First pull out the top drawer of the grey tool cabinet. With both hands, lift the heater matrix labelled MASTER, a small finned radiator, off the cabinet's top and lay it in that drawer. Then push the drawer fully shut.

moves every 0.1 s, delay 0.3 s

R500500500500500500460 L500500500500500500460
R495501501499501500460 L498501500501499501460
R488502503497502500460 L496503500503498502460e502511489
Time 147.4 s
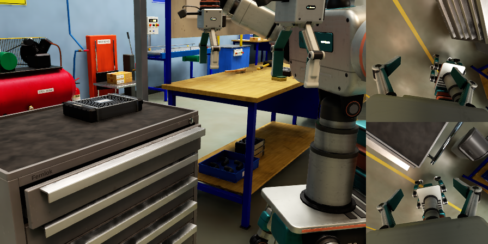C516 R524540544500600500483500599144e535480627 L561535438500600500483500599144e641455416

R475504506494505500460 L492507499507495505460e504523478
R462506509490508500460 L487512499510492508460e508534469
R449508512487511500460 L482515498513490511469
R441510515485513501460 L480517499515488513500
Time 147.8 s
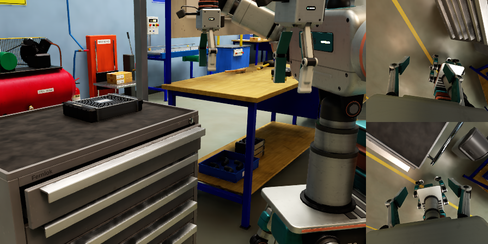C516 R522540545500600499484501599108e535481628 L560536438499600502482498598100e641456415

R435511517485514501460 L478517499516488514500
R434511517484514501460 L478518499517487514500
R433510517484514501465 L478518498517487514500
R433510517483514501500 L478519498517487514500
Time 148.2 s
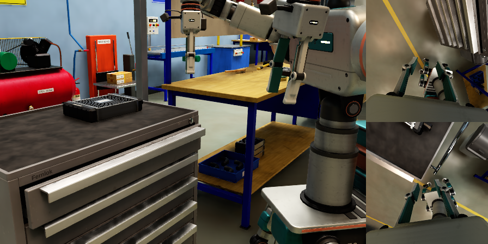C516 R506543548499599485496515599044e533487636 L555540438486598515472482594060e644467405

R433511517483514501500 L478518498517487514500
R433511517483514501500 L477518498517487514500
R432511517484514502500 L476518498517487514500
R432511517484514502500 L475518499517487514500
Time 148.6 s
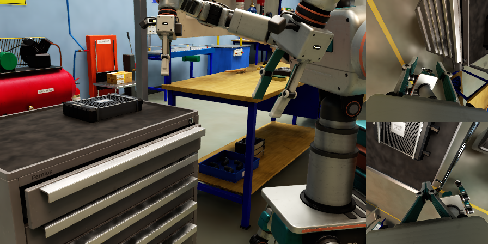C516 R485546553496595468510532594000e531497644 L548546437468590529464460584060e649483396

R433511517484514501500 L472519498516488514500
R433510518483514501500 L468521496516487514500
R433510517483514501500 L460523493516487514500
R432511517483515502500 L452526491517487514500
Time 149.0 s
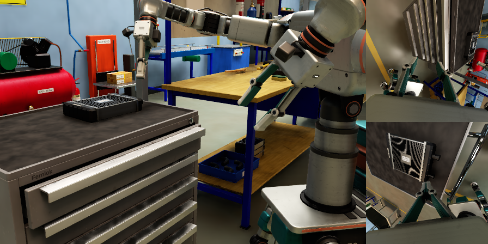C516 R464549558489588453524548584000e530506647 L540552436450577539460439569060e655502391

R434511516484514502500 L445527489516488513500
R436510515485514501500 L439529487515488512500
R446508513487512501500 L436528486513489511500
R458506509490510501500 L434529485511490510500
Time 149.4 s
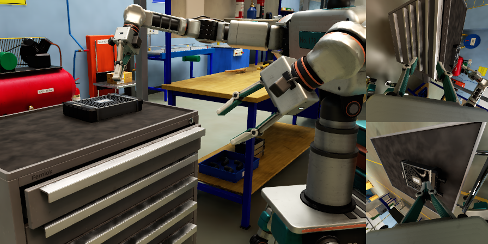C516 R442552563481578440535563570000e528514644 L528559434434561544463423551060e654510389

R473504506493506501500 L433528485510492508500
R485502503 L432527485509492507500
L432527485508493507500
L432527485507493507500
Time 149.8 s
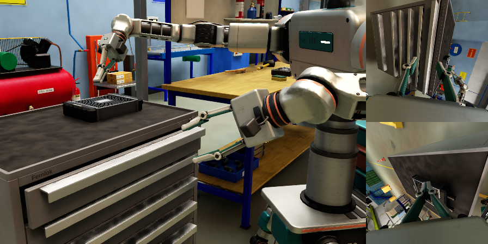C516 R426555567473569432543571555000e526518632 L508568430423546544468412536060e643532388

L432526485507493506500
L433526486507493506500
L436525492506494505500
L440524501
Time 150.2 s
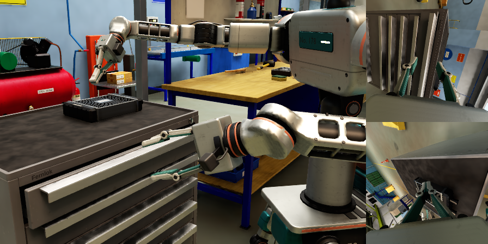C516 R423555568472567431543573553000e525518625 L489575426418537543472408526060e627554395

L447520509
L456516513
L465513513500498500500
L474510511
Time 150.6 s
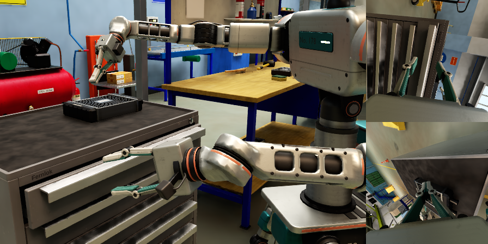C516 R423555568471567431543573553000e525518625 L466583423413529541477404518060e608566407

L482507507
L490504504
hold
L499500500500500500460
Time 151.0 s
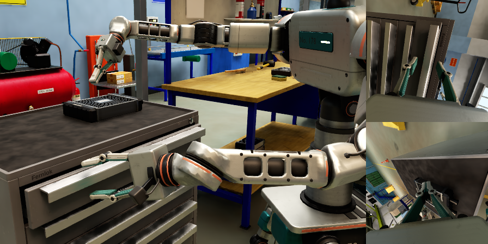C516 R423555568471567431543573553000e525518625 L455587427413528540477404518060e596569415

L500500500500500500460
L500500500500500500460
L500500500500500500460
L500501500500500500470
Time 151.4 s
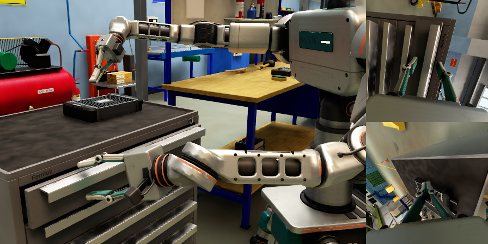C516 R423555568471567431543573553000e525518625 L453588428413529539477404518059e593569417

hold
L500502500
hold
hold
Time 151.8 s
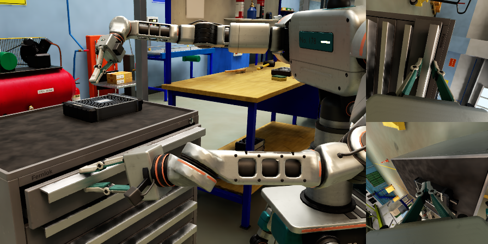C516 R423555568471567431543573553000e525518625 L453587428412528540477404516028e593569418

L506502496
L512502491
L520502484
L527502479
L535502473
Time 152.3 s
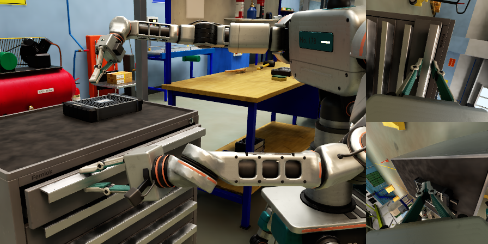C516 R423555568471567431543573553000e525518625 L453587428412527540478404516028e593569418

L542502468
L549502463
L553502459
L556502457
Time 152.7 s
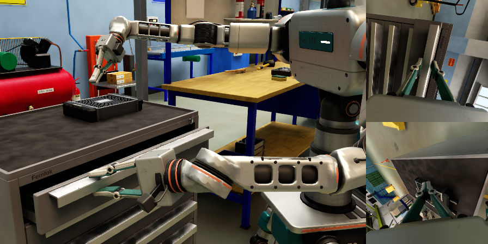C516 R423555568472567431543573553000e525518625 L460587422412526540478404516027e600570413

L557502456
L557502456497500497500
L557502456e548481478
L557502456
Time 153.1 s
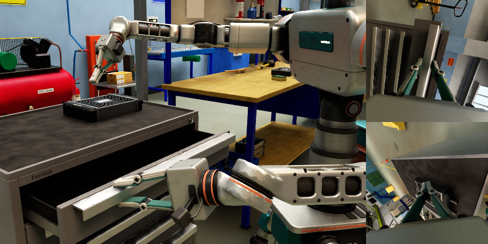C516 R423555568472567431543573553000e525518625 L476587410412525540479403515027e615571407

L557502457
L553502459e539487490
L548502463e532491494
L538502470e524497498
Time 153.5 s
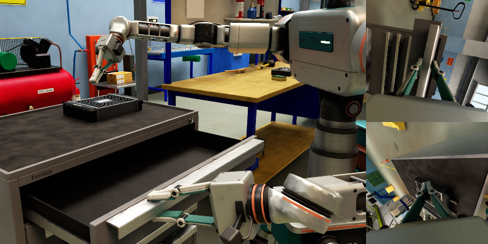C516 R423555568472567431543573553000e525518625 L492588398412525540479403515027e631568401

L529502478e516499500
L517502487e509499500
hold
L503502497
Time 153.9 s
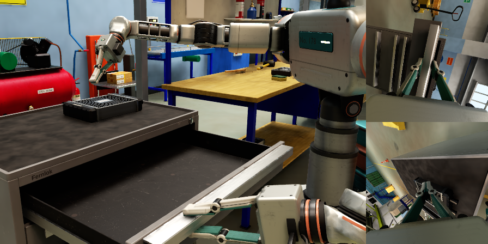C516 R423555568471567431543573553000e525518625 L511588384412525540479403515027e641567400

hold
hold
hold
L501502499497500497533
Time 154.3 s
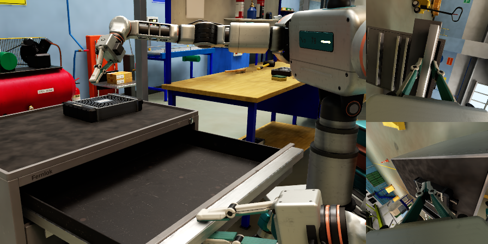C516 R423555568471567431543573553000e525518625 L515588381412525540479403515027e643568401

hold
L500501500497500497500
hold
R500500500 L501499499
L507499494
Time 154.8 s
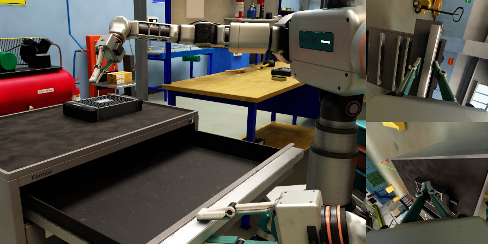C516 R423555568471567431543573553000e525518625 L515588381412527540478404516048e643568400

L513496490
L516482488e510495497
L515466489e510490495
L506449496e508482491
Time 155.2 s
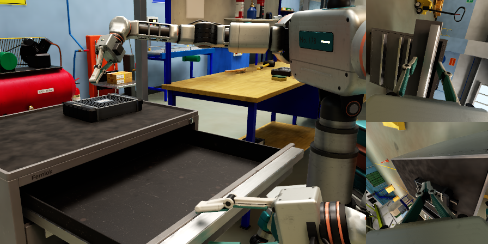C516 R423555568471567431543573553000e525518625 L516588381413528540477404517060e644566400

L496439507498502500460
L486441523495505500460
L479450539491509501460
L475467552487513501463
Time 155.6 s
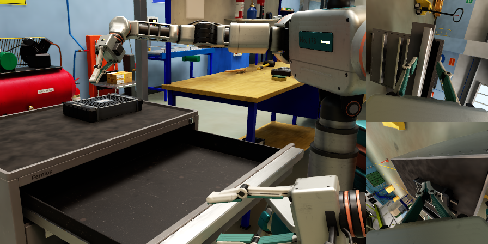C516 R423555568471567431543573553000e525518625 L520580377413529539477404517060e647563398

L473480561485516502500
L473489565483518502500
L472494567483519502500
L472495568482519502500
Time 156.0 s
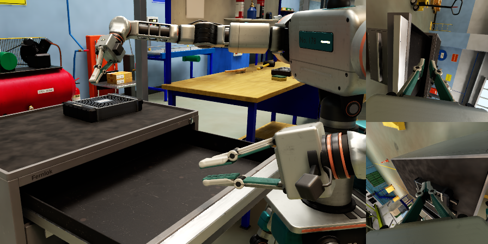C516 R423555568471567431543573553000e525518625 L514563387416532544479406527007e645555394

L472495568482518502500
L472495568482518503500
L472495568482518503500
L472495568482519502500
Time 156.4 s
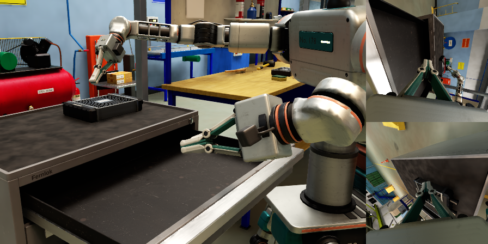C516 R423555568471567431543573553000e525518625 L505560408425539553488413547000e634554394

L471495568482519502500
L471495568482518502500
L471495568482518502500
L472495567482518502500
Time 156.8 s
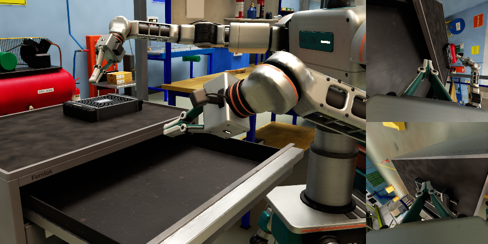C516 R423555568471567431543573553000e525518625 L496559429435549559501424565000e618555397

L472495567482518502500
L472496567482518502500
L472496567482518503500
L472495567482519503500e441480547
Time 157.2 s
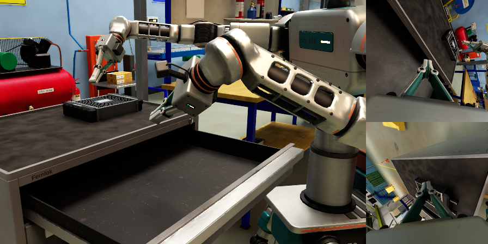C516 R423555568471567431543573553000e525518625 L487557451446559560517438577000e598553405

L472495567482518503500e443477552
L472495568482518502500e445473557
L472495567481518502500
L473496565482518502500
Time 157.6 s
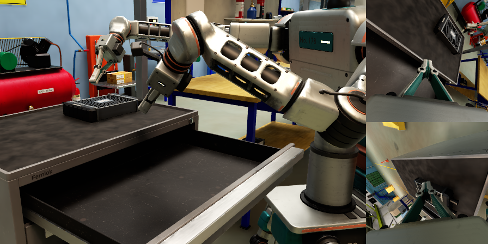C516 R423555568471567431543573553000e525518625 L478556472457570557535454582000e579548417

L474496561483516503500
L479497550486513502500
L484497537489510502500
L491498522
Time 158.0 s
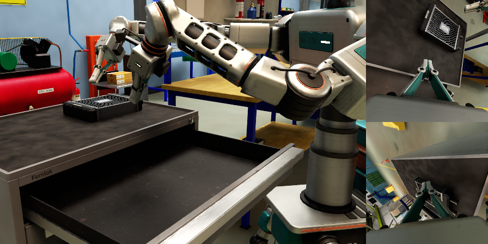C516 R423555568471567431543573553000e525518625 L468555493467580550552471580000e562539436

L495499511
hold
hold
hold
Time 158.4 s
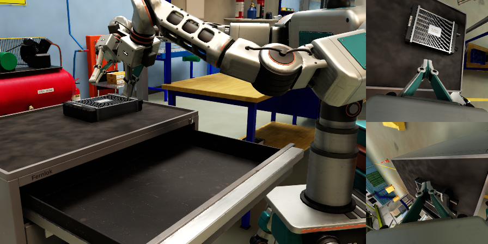C516 R423555568471567431543573553000e525518625 L463554507472586543563482576000e554530452

hold
R501505496 L498506503
R502510492500501500500 L496512506
R504519487 L493521512
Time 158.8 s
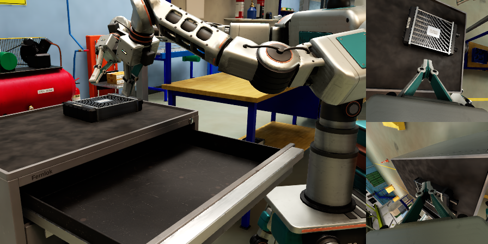C516 R423555568471567431543573553000e525518625 L462554508472586543563483576000e554530453

R504525483 L490528515
R506528479 L489532518
R507528477 L488532519
R509521479 L488525519
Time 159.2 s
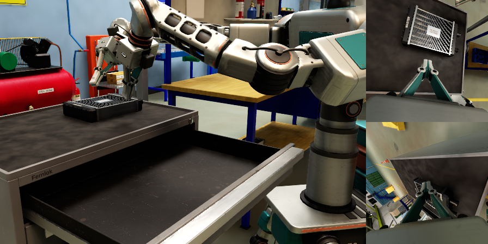C516 R424557566471567432544573553000e525520627 L461556509472586543563483576000e553531454

R510514481 L488516519
R511506484 L488508517
R511503485 L489503515
R510501487 L490501513
